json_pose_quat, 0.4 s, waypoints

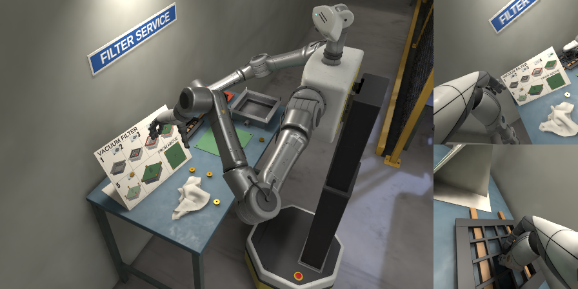R 758 -20 27, 0 0 -100, 71 71 0, 5, tips 16 35 134, 17 65 136, 7 47 80, -11 44 71. L 440 490 457, 0 0 -100, -100 0 0, 104, tips 9 10 133, 25 -112 135, 7 -113 135, -11 -113 131. Base. Camera -108 1209 1250, 34 -65 -68, -88 -47 0
{"right": {"position": [0.758, -0.020, 0.027], "rotation": [0.001, 0.382, 0.924, 0.000], "gripper": 0.005, "thumb": [0.016, 0.035, 0.134], "index": [0.017, 0.065, 0.136], "middle": [0.007, 0.047, 0.080], "ring": [-0.011, 0.044, 0.071]}, "left": {"position": [0.440, 0.490, 0.457], "rotation": [0.001, 0.707, -0.707, 0.000], "gripper": 0.104, "thumb": [0.009, 0.010, 0.133], "index": [0.025, -0.112, 0.135], "middle": [0.007, -0.113, 0.135], "ring": [-0.011, -0.113, 0.131]}, "base": [0.000, 0.000, 0.000]}

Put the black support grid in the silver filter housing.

{"right": {"position": [0.757, -0.020, 0.028], "gripper": 0.000, "thumb": [0.017, 0.052, 0.130], "index": [0.020, 0.046, 0.129], "middle": [0.007, 0.047, 0.077], "ring": [-0.011, 0.044, 0.068]}}
